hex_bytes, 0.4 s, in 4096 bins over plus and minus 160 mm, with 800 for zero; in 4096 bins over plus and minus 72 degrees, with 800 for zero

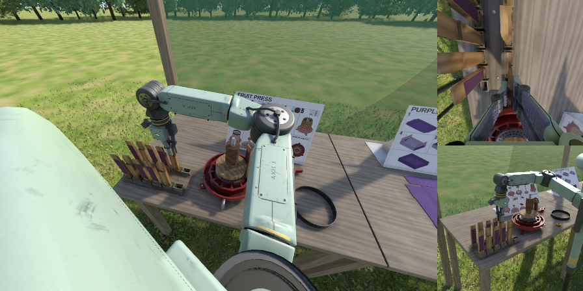R -202 444 430, 1 100 0, 25 0 97, 7. Base. Camera 1352, 0 69 72, 100 0 0

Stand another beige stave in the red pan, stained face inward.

7067A159E8008017B5FFA800800800
